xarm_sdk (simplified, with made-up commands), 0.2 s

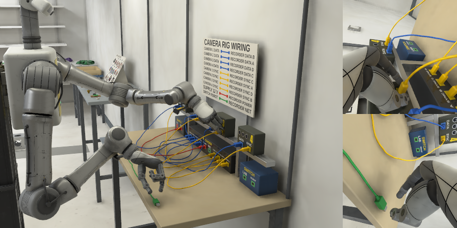R 415 -347 55, 0 -64 -77, 100 -1 0, 12, tips 15 30 134, 17 71 136, 7 47 80, -11 43 71. L 775 -144 170, 64 -5 -77, 3 100 -4, 11, tips 15 -32 134, 16 -70 135, 7 -46 73, -11 -44 66. Base. Camera 57 -1441 652, 35 90 -27, 93 -36 0
right.set_servo_cartesian([415.4, -347.4, 54.9, 180.0, 39.8, 89.7])
right.set_gripper_position(100)
right.move_thumb(15.2, 30.3, 134.1)
right.move_index(16.5, 70.7, 135.8)
right.move_middle(7.0, 46.8, 80.0)
right.move_ring(-10.8, 43.3, 71.1)
left.set_servo_cartesian([774.8, -144.2, 169.8, -177.4, 39.7, 179.8])
left.set_gripper_position(86)
left.move_thumb(15.4, -31.5, 134.0)
left.move_index(16.2, -70.5, 135.0)
left.move_middle(7.2, -46.0, 72.8)
left.move_ring(-10.6, -43.9, 65.7)
base.move(0.0, 0.0, 0.0)

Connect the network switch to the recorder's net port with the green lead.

right.set_servo_cartesian([415.5, -347.4, 54.8, 180.0, 39.8, 89.7])
right.move_thumb(15.5, 30.3, 134.0)
right.move_index(16.4, 70.8, 135.8)
right.move_middle(6.9, 46.8, 80.0)
right.move_ring(-10.8, 43.3, 70.8)
left.set_servo_cartesian([769.2, -144.1, 172.5, -177.4, 39.7, 180.7])
left.set_gripper_position(83)
left.move_thumb(15.0, -32.0, 134.7)
left.move_index(15.9, -70.0, 135.4)
left.move_middle(7.2, -46.0, 75.9)
left.move_ring(-10.6, -43.9, 70.7)
base.move(-0.2, 0.1, 0.0)
